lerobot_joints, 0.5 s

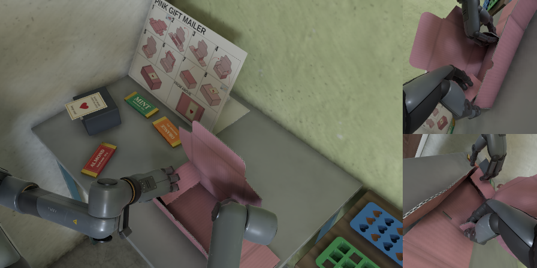R joints 23 44 -32 101 72 -63 -59, 559 -155 24, 24 -2 -97, 5 100 -1, 0, tips 17 40 123, 24 53 125, 6 53 123, -13 53 121. L joints 13 20 -59 114 -29 -85 36, 476 33 73, 30 39 -87, -92 35 -16, 51, tips 17 -13 124, 27 -80 125, 6 -81 124, -16 -81 121. Torso joints 668. Base. Camera 138 -507 1024, 44 49 -75, 74 -68 0
{"right_j1.pos": 23.4, "right_j2.pos": 44.2, "right_j3.pos": -32.0, "right_j4.pos": 101.2, "right_j5.pos": 72.0, "right_j6.pos": -63.2, "right_j7.pos": -58.6, "right_grip.pos": 0, "right_thumb_x.pos": 16.7, "right_thumb_y.pos": 39.6, "right_thumb_z.pos": 122.8, "right_index_x.pos": 24.0, "right_index_y.pos": 52.7, "right_index_z.pos": 124.6, "right_middle_x.pos": 5.6, "right_middle_y.pos": 53.3, "right_middle_z.pos": 123.2, "right_ring_x.pos": -13.1, "right_ring_y.pos": 53.3, "right_ring_z.pos": 120.9, "left_j1.pos": 13.3, "left_j2.pos": 19.9, "left_j3.pos": -59.0, "left_j4.pos": 113.8, "left_j5.pos": -29.1, "left_j6.pos": -85.1, "left_j7.pos": 35.7, "left_grip.pos": 54, "left_thumb_x.pos": 17.2, "left_thumb_y.pos": -12.6, "left_thumb_z.pos": 123.7, "left_index_x.pos": 26.6, "left_index_y.pos": -80.4, "left_index_z.pos": 124.6, "left_middle_x.pos": 5.6, "left_middle_y.pos": -80.9, "left_middle_z.pos": 124.3, "left_ring_x.pos": -15.6, "left_ring_y.pos": -80.9, "left_ring_z.pos": 120.9, "t1.pos": 668.0, "forward.pos": 0.0, "left.pos": 0.0, "turn_left.pos": 0.0}

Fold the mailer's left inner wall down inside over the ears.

{"right_j1.pos": 23.5, "right_j2.pos": 43.4, "right_j3.pos": -32.7, "right_j4.pos": 99.0, "right_j5.pos": 72.2, "right_j6.pos": -62.9, "right_j7.pos": -59.8, "right_grip.pos": 0, "right_thumb_x.pos": 20.7, "right_thumb_y.pos": 65.1, "right_thumb_z.pos": 111.1, "right_index_x.pos": 23.0, "right_index_y.pos": 36.1, "right_index_z.pos": 117.2, "right_middle_x.pos": 5.6, "right_middle_y.pos": 46.9, "right_middle_z.pos": 120.3, "right_ring_x.pos": -13.1, "right_ring_y.pos": 50.3, "right_ring_z.pos": 119.8, "left_j1.pos": 11.4, "left_j2.pos": 22.4, "left_j3.pos": -61.0, "left_j4.pos": 111.0, "left_j5.pos": -37.9, "left_j6.pos": -77.5, "left_j7.pos": 44.0, "left_grip.pos": 54, "left_thumb_x.pos": 17.3, "left_thumb_y.pos": -12.3, "left_thumb_z.pos": 123.7, "left_index_x.pos": 27.0, "left_index_y.pos": -80.5, "left_index_z.pos": 124.7, "left_middle_x.pos": 5.6, "left_middle_y.pos": -80.9, "left_middle_z.pos": 124.3, "left_ring_x.pos": -15.2, "left_ring_y.pos": -81.2, "left_ring_z.pos": 120.9, "t1.pos": 667.2, "forward.pos": 0.0, "left.pos": 0.0, "turn_left.pos": 0.0}
